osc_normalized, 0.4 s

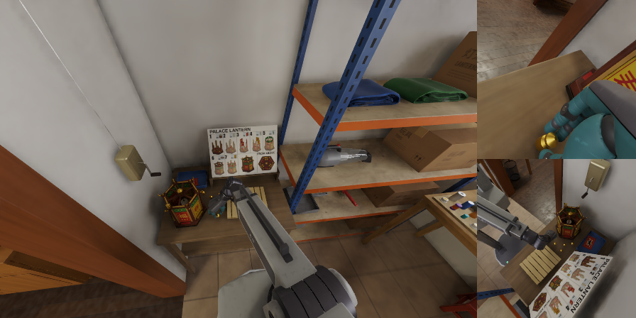R 470 251 27, 1 0 -100, -35 94 0, 17, tips 15 31 122, 24 63 123, 6 64 123, -8 31 78, -18 32 70. Base. Camera 35 166 880, 71 -5 -70, -7 -100 0

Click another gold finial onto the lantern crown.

[0.000, -0.001, -0.013, 0.000, 0.000, 0.000, 0.90, 0.004, 0.055, -0.021, -0.005, -0.017, -0.005, 0.000, -0.025, -0.012, 0.000, -0.003, -0.011, 0.002, -0.001, -0.009, 0.000, 0.000, 0.000]
